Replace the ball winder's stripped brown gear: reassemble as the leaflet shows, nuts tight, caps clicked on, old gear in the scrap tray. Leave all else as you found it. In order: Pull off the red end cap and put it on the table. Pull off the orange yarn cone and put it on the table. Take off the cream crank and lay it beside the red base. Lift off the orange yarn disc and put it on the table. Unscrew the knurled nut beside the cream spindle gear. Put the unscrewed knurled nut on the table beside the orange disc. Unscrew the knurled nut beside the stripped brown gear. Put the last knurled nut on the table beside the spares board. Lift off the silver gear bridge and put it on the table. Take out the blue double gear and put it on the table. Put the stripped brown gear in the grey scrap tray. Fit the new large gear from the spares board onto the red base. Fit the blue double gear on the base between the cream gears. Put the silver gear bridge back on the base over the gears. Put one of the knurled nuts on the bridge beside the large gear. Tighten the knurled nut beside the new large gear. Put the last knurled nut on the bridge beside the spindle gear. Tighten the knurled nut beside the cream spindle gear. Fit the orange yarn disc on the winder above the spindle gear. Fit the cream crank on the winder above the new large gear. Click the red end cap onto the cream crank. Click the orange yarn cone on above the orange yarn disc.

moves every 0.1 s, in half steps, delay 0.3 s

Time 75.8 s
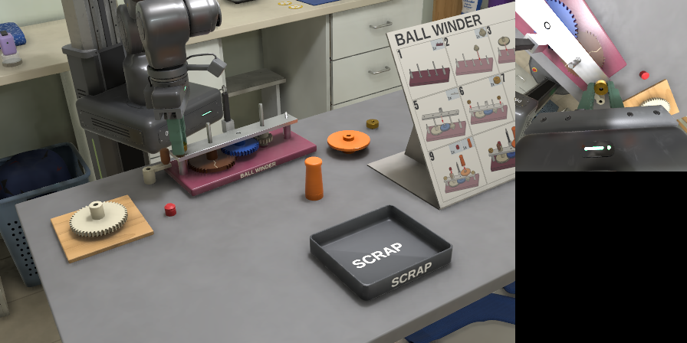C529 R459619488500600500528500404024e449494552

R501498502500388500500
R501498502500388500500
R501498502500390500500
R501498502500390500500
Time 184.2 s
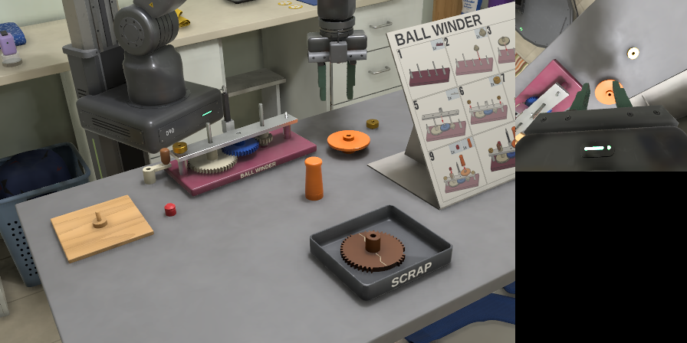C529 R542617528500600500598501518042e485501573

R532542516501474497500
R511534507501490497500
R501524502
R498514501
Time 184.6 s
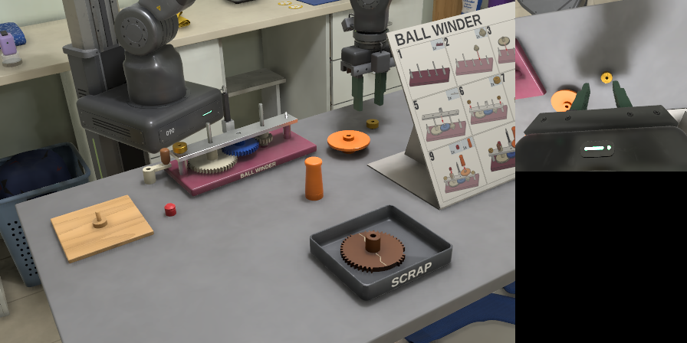C529 R555627534499600500586501552042e496508574

R498506501500500500500
hold
R497500499
hold
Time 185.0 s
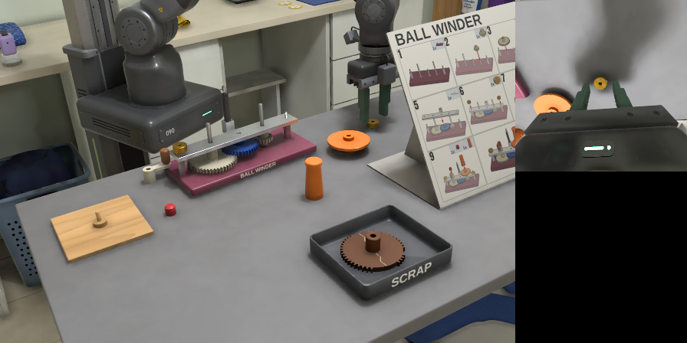C529 R555631535500600500585500553042e498510573

hold
hold
hold
R496498500
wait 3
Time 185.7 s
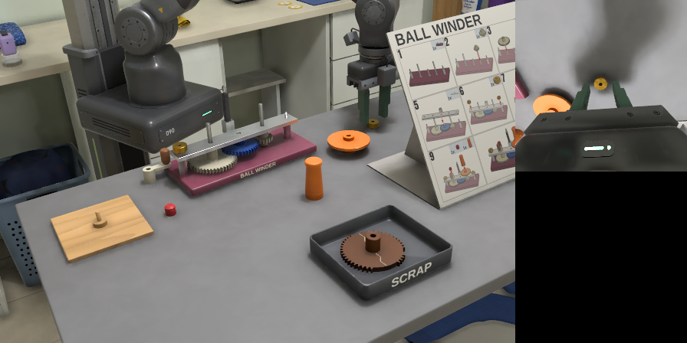C529 R555631534500600500585500553042e498510573

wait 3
R499510503
R497520503499498498500
R496518501
R496510501500500500500
R498504501
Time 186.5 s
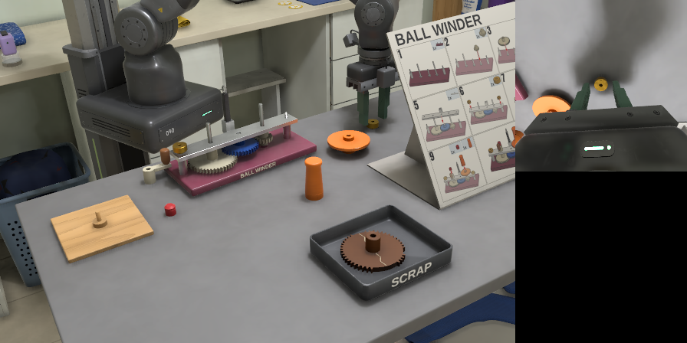C529 R555634535500600500585500553042e499511573

hold
hold
R498498501500500500460
R498498501500500500460
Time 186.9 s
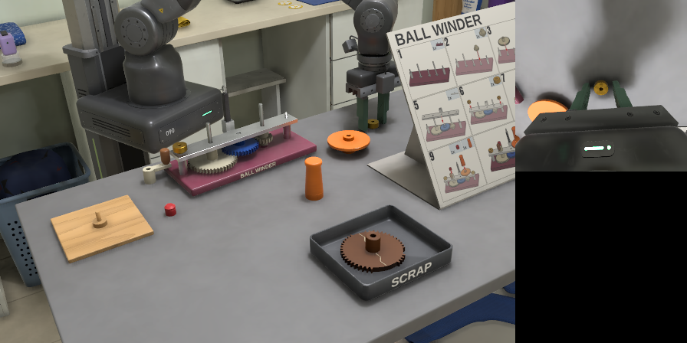C529 R555635535500600500585500553042e500512572

R498498501500500500460
R498498501500500500461
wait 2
R497496499
R496480500500496500500
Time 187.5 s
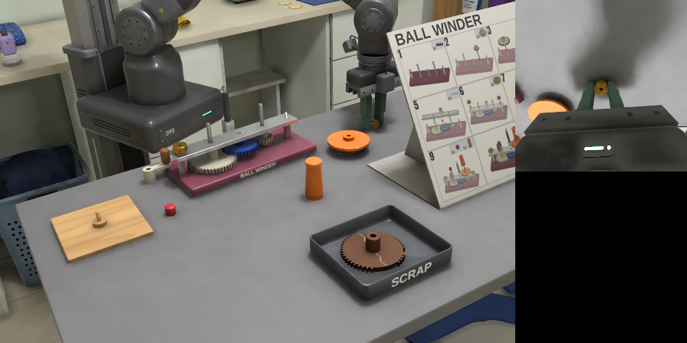C529 R555635535500600500585500553024e500512572

R493464498500490500500
R483460496500472500500
R473466491500450500500
R463470486500428500500
R454472485500412500500
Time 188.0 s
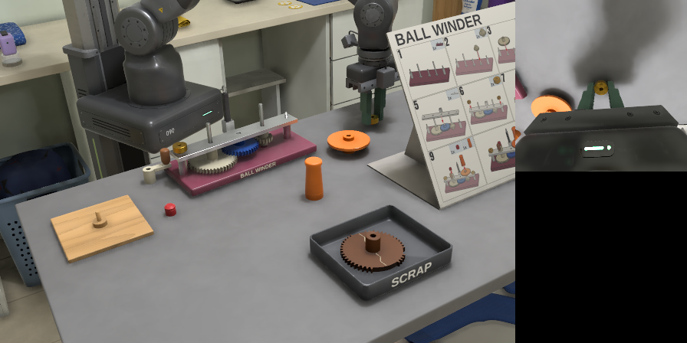C529 R554630534500600500581500559024e496509573

R452472486500406500500
R451472484500406500500
R453474483500406500500
R453474483500406500500
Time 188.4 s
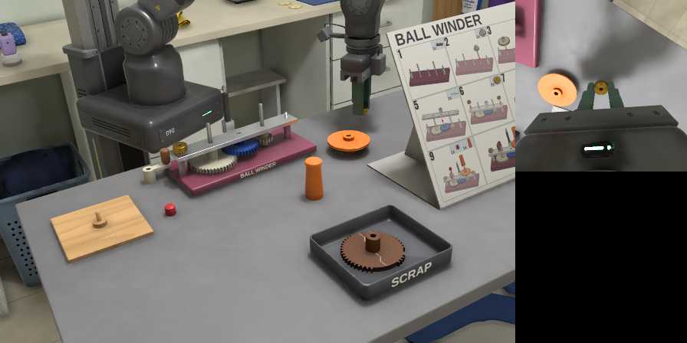C529 R546624532500600500536500593024e489503573

R451474484498404501500
R451472484498404501500
R452472486501406502500
R454474485501406502500
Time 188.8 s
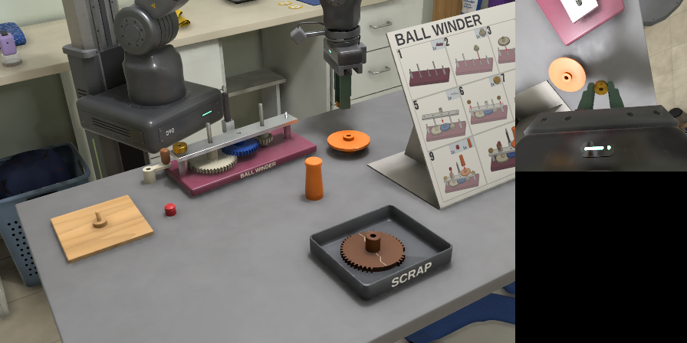C529 R534618528501600500456500590024e480498573

R453474483498406501500
R451472484498404501500
R452474486500404500500
R454474485500406500500
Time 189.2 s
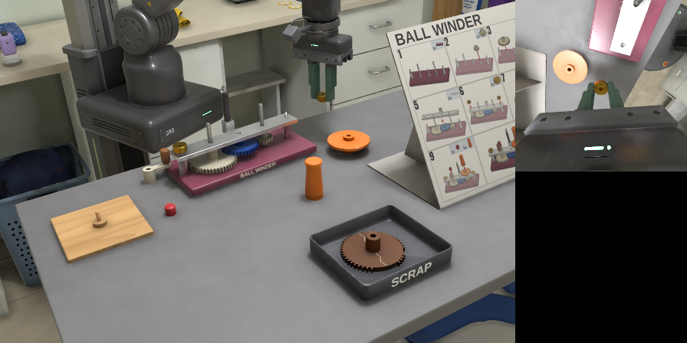C529 R524612524500600500408500539024e472494573

R454474485500410500500
R456480486500416500500
R469494490500434500500
R478510493500456500500
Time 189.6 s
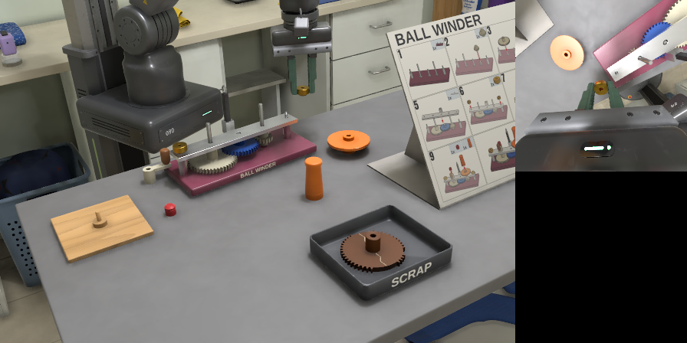C529 R515607521500600500403500477024e464490574

R489520498500478500500
R494524500498492501500
R498520501
R498512501500500500500
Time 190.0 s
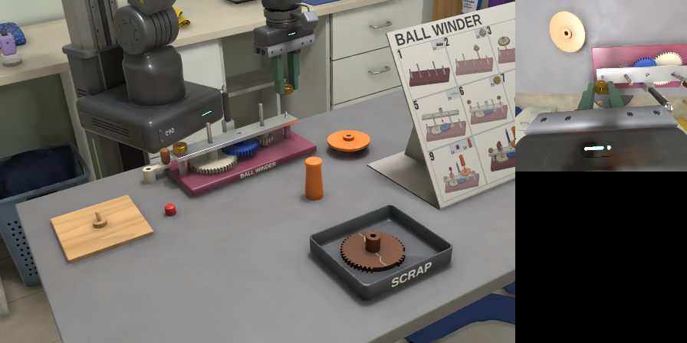C529 R509607519500600500422500438024e463490573

R498504501
hold
hold
R499498503
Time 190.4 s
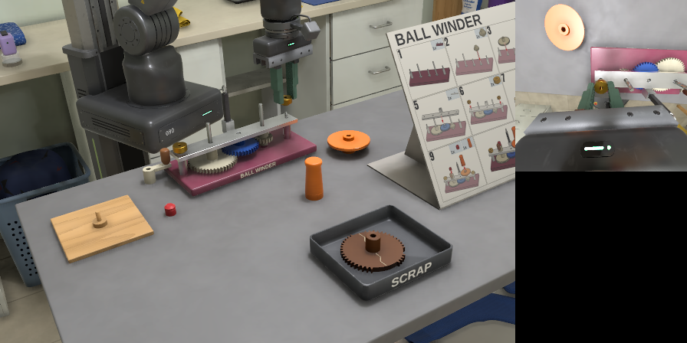C529 R509611519500600500423500437024e464491572

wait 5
R497506503
R496512506
R497518503
R498520501
